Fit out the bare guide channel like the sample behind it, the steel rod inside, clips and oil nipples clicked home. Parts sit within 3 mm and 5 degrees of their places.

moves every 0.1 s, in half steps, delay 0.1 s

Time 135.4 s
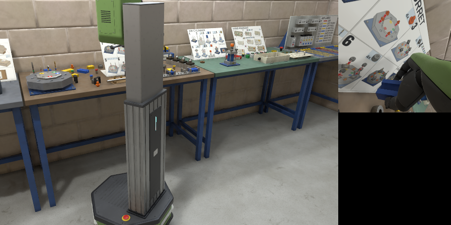C525 R440621768551585510514481597022t516521624i516570625m506545562r490543556e481576708

B509499473
B506499483
R498498499
hold
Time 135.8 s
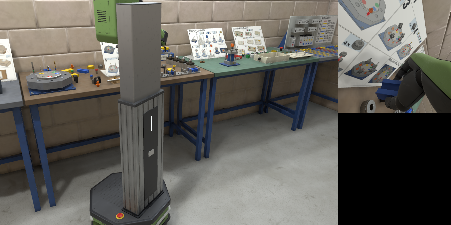C525 R449621770551586506520481596022t516521624i516570625m506545562r490543556e484576707

R501498498
hold
hold
hold
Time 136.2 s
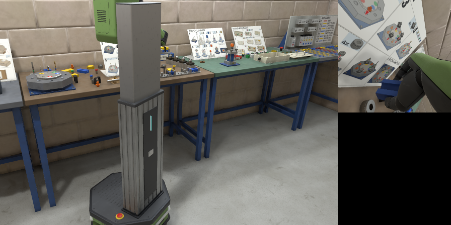C525 R449621769551586506520481596022t516521624i516570625m506545562r490543556e484576707

R480496497502490505500 B500500500
R460494493506480513500
R435494486509468521500
R417496477508460529500
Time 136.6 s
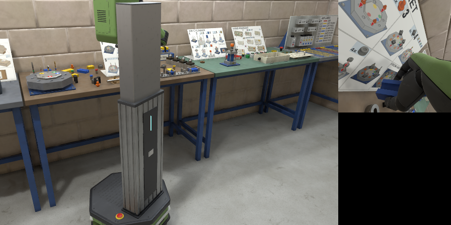C525 R443620769545588513512479597022t516521624i516570625m506545562r490543556e485575707

R405500470506456534500
R399502463505458538500
R399506457501460543500
R400510453498464544500
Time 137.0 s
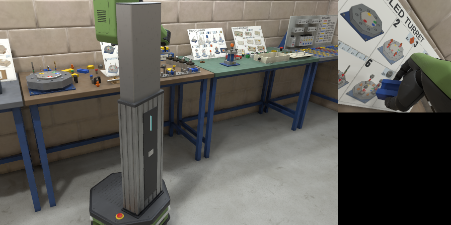C525 R419621761510596527485475595022t516521624i516570625m506545562r490543556e490575704

R404514450493468547500
R405516446489474550500
R410520444485478554500
R415524443483482556500
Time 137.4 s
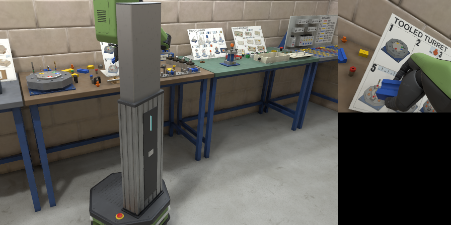C525 R397624750470594519475474593022t516521624i516570625m506545562r490543556e489582697

R421534444478490556500
R427542446475496555500
R438556450473504547500
R450566457472508539500
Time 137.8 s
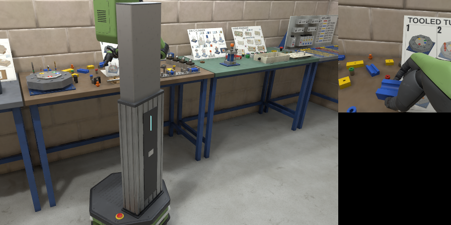C525 R382630739440580504479479596022t516521624i516570625m506545562r490543556e486592687

R471562470478510524500
R489548483486508509500
R498526493492504503500
hold
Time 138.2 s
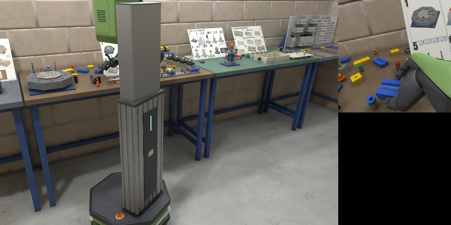C525 R376642734428570498488491599022t516521624i516570625m506545562r490543556e478601675

hold
hold
R500518500500500496500t503523494
R500536500498500493500
R499542497
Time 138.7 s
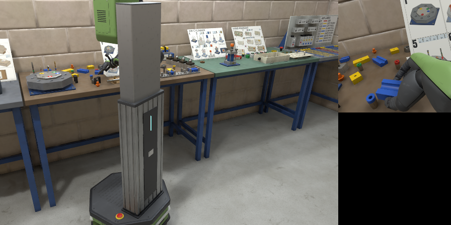C525 R376644734429570497488491599022t516521624i516570625m506545562r490543556e477602674

R499538497499500497500
R500522500
R500506500
hold
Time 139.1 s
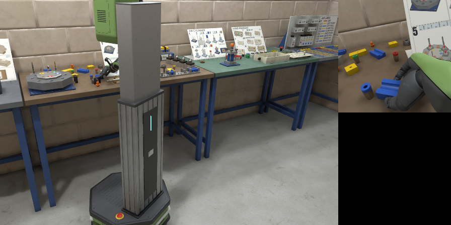C525 R376651733431572497488492599022t516521624i516570625m506545562r490543556e474604672

hold
R500502500
R500504500
R500504500
R500506500
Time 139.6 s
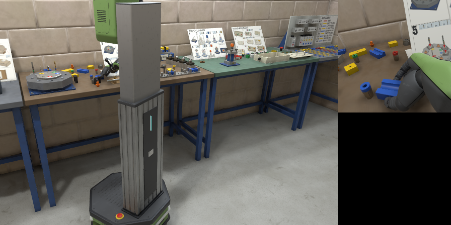C525 R376652733431572497488492599022t516521624i515570625m506545562r490543556e473604672

R499506497
R499506497
R500508500
R500510500500500500500
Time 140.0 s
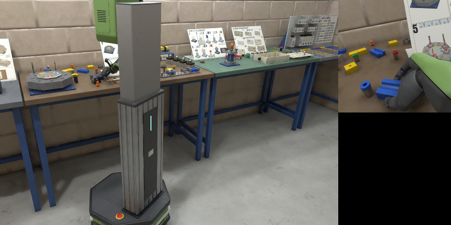C525 R376653733430572497488492599022t517521624i516570625m506545562r490543556e473604671

R500500500
hold
hold
hold
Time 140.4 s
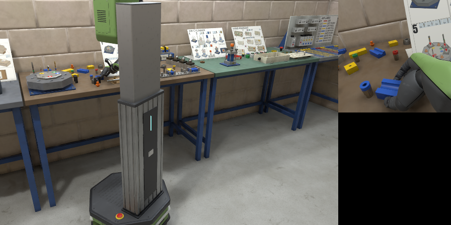C525 R376653733430572497487492599022t517521624i516570625m506545562r490543556e473604671

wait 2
Rt500516496i501484496
Rt500505499i500495499
Rt500499500i500501500
Rt501498500i501502500
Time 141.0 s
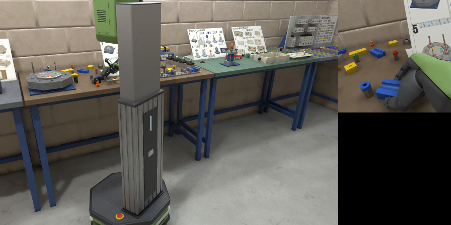C525 R376653733430572497487492599022t517520624i515570625m506545562r490543556e473604671

Rt501497500i501503500
Rt500496500i500504500m500500501
Rt499492500i500508500m500499505r500498505
Rt497492500m500499506r500499505
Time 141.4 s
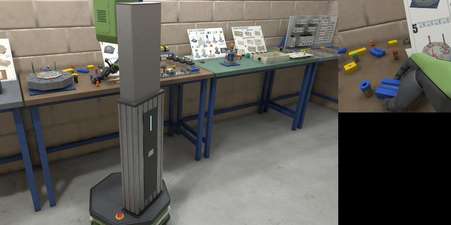C525 R376653733431572497488492599027t518517624i516574625m506545562r490543556e473604671

Ri500504500m500500506r500499506
Rt496496500m500500506r500499505
R500496500i499501500m500499505r500499505
R500478500m500499504
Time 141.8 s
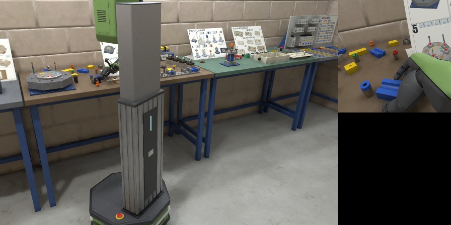C525 R376653733430572497488492599036t517511624i516581625m506544570r490541563e473604671

R500458500502500501500t497499500
R500442500t500502500
R500436500t501503500
R500442500502502501500
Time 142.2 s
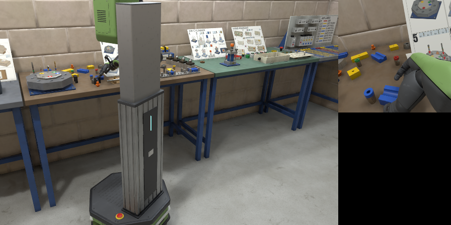C525 R376645733430572497488492599038t513509624i515581625m506543574r490540566e476602673

R500456500t501502500
R498476499t501501500
hold
hold
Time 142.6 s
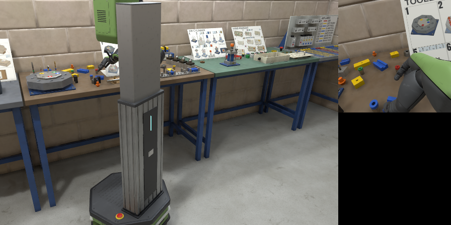C525 R376635733430572498489491599035t515512624i515581625m506543574r490540566e479600676

R500498500
R498484499504498501500
R496466500506496502500
R497450501506498502500
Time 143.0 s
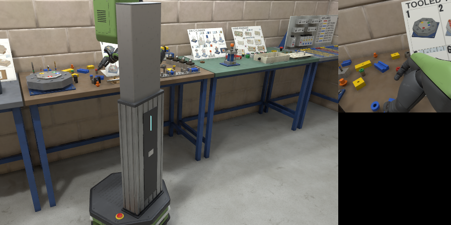C525 R376633733430571499488489599035t515512624i515581625m506543574r490540566e479600677

R500442500
R501454496500504500500
R503472497496506499500
R503486499
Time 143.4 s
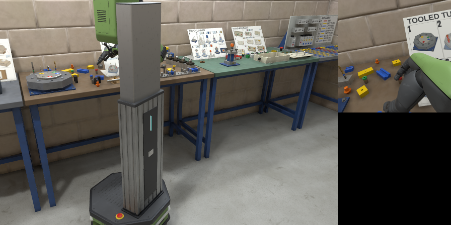C525 R376623733429571500489488599035t515512624i515581625m506543574r490540566e482597681

hold
hold
hold
B500500505
B500500519
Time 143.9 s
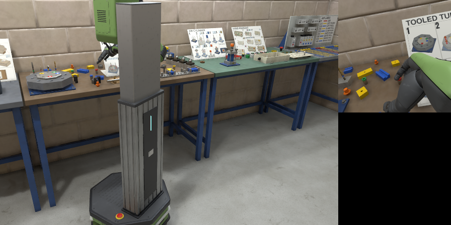C525 R376621733430571501490489599035t515512624i515581625m506543574r490540566e482596682

R498500499 B500500537
R496500498 B500500550
B500500552
B500500544
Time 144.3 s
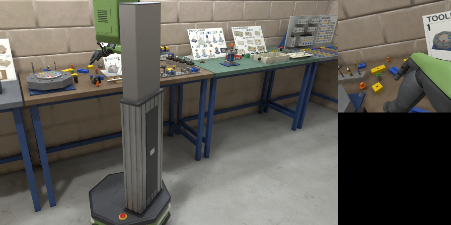C525 R362622725430571493479489597035t515512624i515581625m506543574r490540566e475596686

B500500527
B503500511
R503500502 B513500509
B528500519
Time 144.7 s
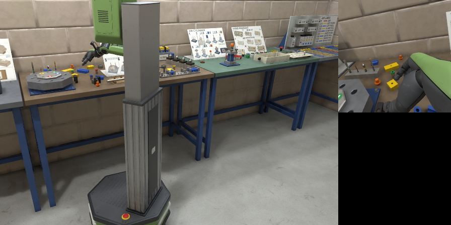C525 R353621719431571488472489595035t515512624i515581625m506543574r490540566e466596689

R492504502 B542501532
B552502541
R488504499 B557502544
B557502542
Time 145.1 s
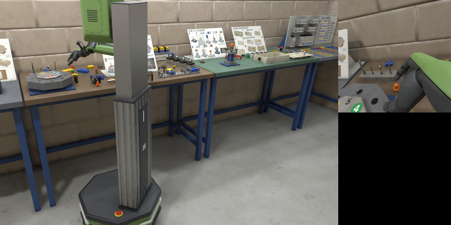C525 R318622716433571480461489592035t515512624i515581625m506543574r490540566e435596699

B551502537
B540501530
B526501519
R508496500
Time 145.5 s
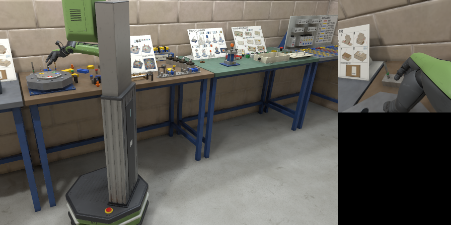C525 R293622711435571474453489588035t515512624i515581625m506543574r490540566e413597703

hold
hold
hold
hold
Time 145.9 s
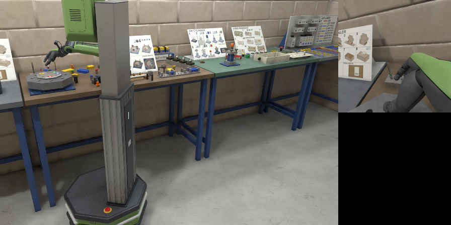C525 R293621711434571474453489587035t515512624i515581625m506543574r490540566e409596704

hold
hold
hold
hold
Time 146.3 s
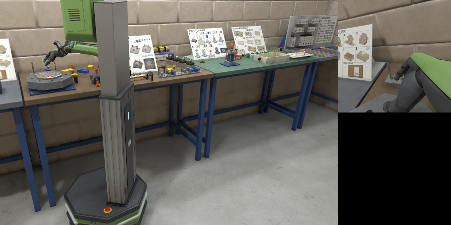C525 R292622711435571474453489587035t515512624i515581625m506543574r490540566e410596704

Rt500497501i501504501m500500504
Rt500490501i503512501m499504521
Rt500482500i505518500m498525542
Rt500480498i506516499m499549542
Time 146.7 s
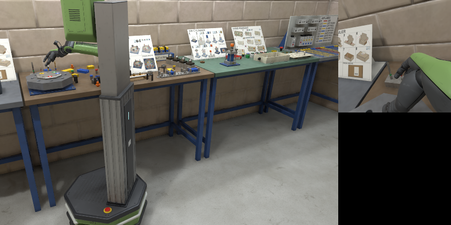C525 R292622711435571474453489587047t515505625i517590626m506544590r490540566e410596704

Ri506512498m501549526
Rm502535507
Rm501519500
hold
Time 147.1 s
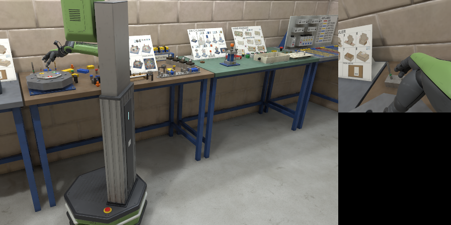C525 R292622711435571474453489587096t515488623i524606624m506602625r490540566e410596704

Rm500504500
R495494509506498500500t500512501i500489501m500489500
R484482523517496497500t500513501i500485501m500487500
R469476545527496492500t500514500i500487500m500488500
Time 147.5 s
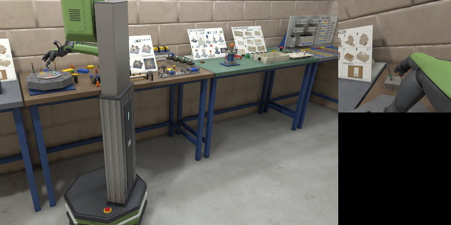C525 R291621712435572475452486587088t515495624i524598626m506599625r490540566e409596705

R455476568536498485500t500512500i500489500m500488500
R445478586541500481500t500505500i500498500m500496500
R444480596539502476500t500512500i500493500m500492500r500500498
R444482602535506472500t500502500i500499500m500499500r499500500
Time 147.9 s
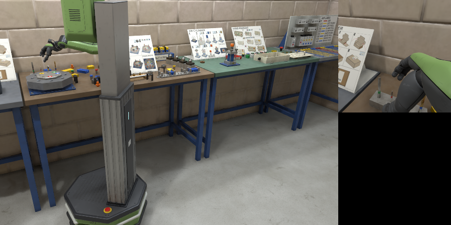C525 R282617728444583495448470580064t515508624i524587625m506587625r490540566e398596709

R446482603529508467500t500510500i500495500m500495500r500500499
R449486606522510463500t500498500i500499500m500499500r500500501
R452490606513510460500t500497500
R459492601506510459500i500501500
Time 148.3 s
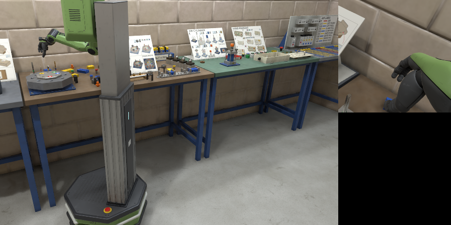C525 R271614751468593515445468577054t515514624i523583625m506583625r490540565e376594711

R470494590498510459500
R480498573492508462500
R490502557488504466500
R499508538489500473500
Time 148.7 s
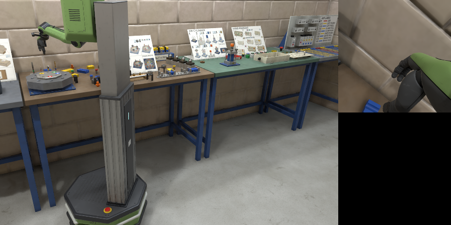C525 R266614768497599513442488581058t515511624i524583625m506583625r490540566e351582712

R506514522491498480500
R507512510495498487500
R506506503
hold
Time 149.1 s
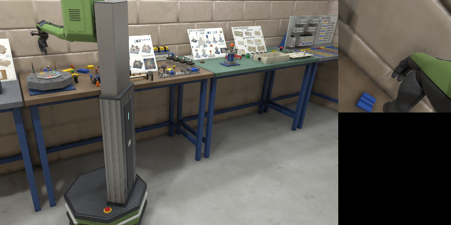C525 R267617772510599507441500580058t515511624i524583625m506583625r490540566e341573713

hold
hold
R499502499
R499514499e497514500
R500532500e497532500
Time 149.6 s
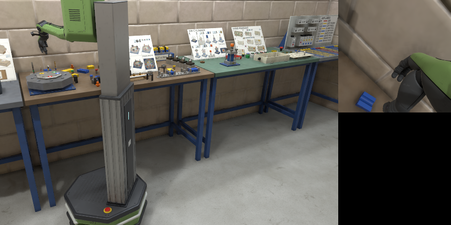C525 R267617772510599508441500580058t515511624i524583625m506583625r490540566e342574713

R500546500e499542499
R499550501e499542499
R499548499e499542499
R499544499e499542499
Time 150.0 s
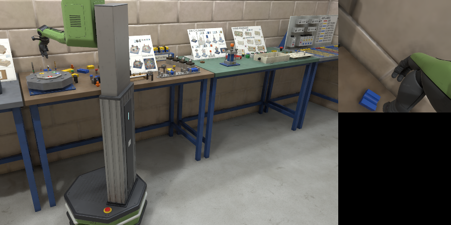C525 R267626773510599507441500580058t515511624i524583625m506583625r490540566e341581713

R499542499e500542500
R500542500e500542500
R500538500e500540500
R500528500e499538501
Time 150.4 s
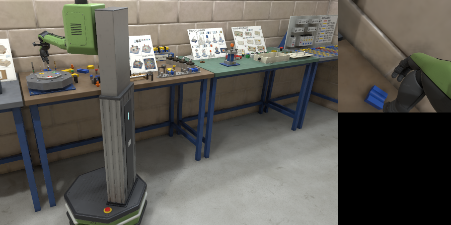C525 R267636772510599507440500580058t515511624i524583625m506583625r490540566e341590713

hold
hold
R501498499
hold
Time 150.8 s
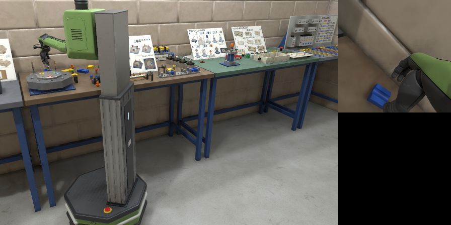C525 R267639773510599508441500580058t515511624i524583625m506583625r490540566e341595713

hold
R500518497499498499500
R500534494500496497500
R500540494500496500500
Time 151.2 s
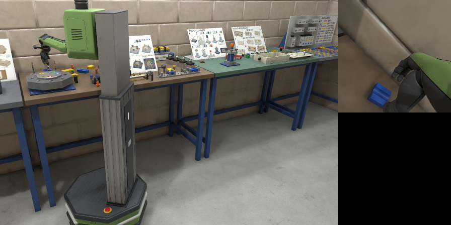C525 R267640772510599507440500580058t515511624i524583625m506583625r490540566e341595713

R501538499t500503500i500496500m500497500
R501532499499500501500t500507500i500497500
R501528499t500503500
R500516500t500504500i500495500m500495500
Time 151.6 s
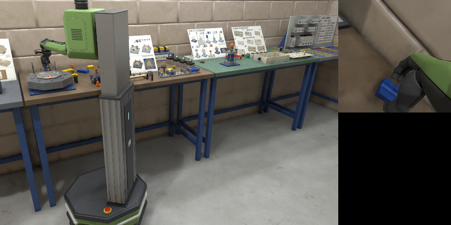C525 R267648771510599507439500579052t515513624i524581625m506581625r490540566e341597712

Rt500504500
Ri500495500m500495500
Rt500504500i500495500m500495500
Rt500504500i500495500m500495500
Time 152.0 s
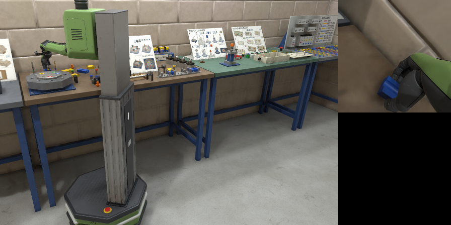C525 R267651772510599507439501579043t515518624i523576626m506576625r490540566e341597711

Rt500504500i500495500m500495500
Rt500501500i500499500m501500500
Rt501512498i500495499m500496499r500500499
Rt502523494i499490497m500491496r500500497
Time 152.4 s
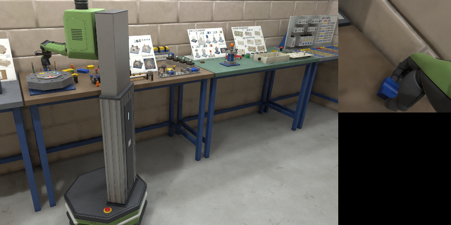C525 R267650772510599507439501579038t515519625i524572626m506572626r490540566e341597711

R500498500t502529491i498486496m499487495
R500484500r500500497
R500468500t502528491i499484496m500486495r500500497
R499454499501502499500i499484496
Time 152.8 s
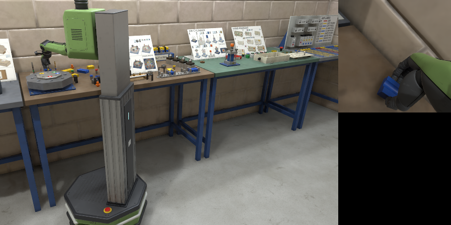C525 R267649772510599507439501579034t515522624i523572625m506572625r490540563e341597711

R500444497501502499500r500500497
R500432500503502500500
R499422499503500500500r500501497
R504410487507498501500
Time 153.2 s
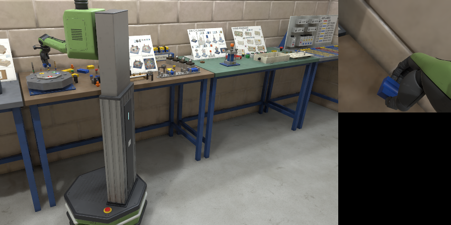C525 R267636772510599508440499580034t515522624i524571625m507572625r490540559e342595713

R511406471511496505500
R527420451511496505500t503528491r500501499
R542438433510494501500
R555452417508494500500
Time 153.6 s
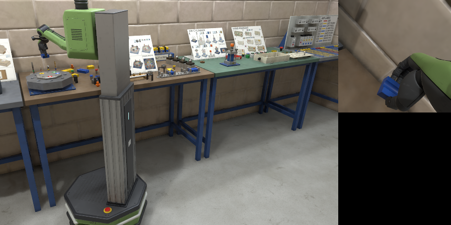C525 R270619766507599515438492578034t515522624i524571625m507572625r490542557e346598715

R561462407506494497500
R566476405501496496500
R564490412498496493500
R551506432496498493500
